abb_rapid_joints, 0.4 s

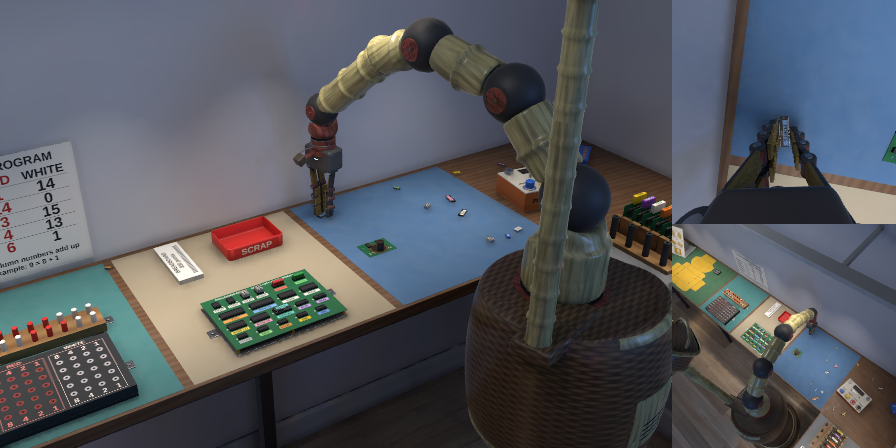R joints 6 44 24 62 0 50 85, 756 -75 22, 0 0 -100, -100 1 0, 18. Torso joints 248. Base. Camera -520 1213 990, 60 -63 -49, -73 -69 -1
MoveAbsJ [6.0,44.1,23.6,62.0,0.1,50.1,84.5], vmax, fine, tool0;
g_MoveTo 17.6;
Set_torso [248.4];
Set_base [0.0,0.0,0.0];

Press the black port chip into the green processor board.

g_MoveTo 0.0;
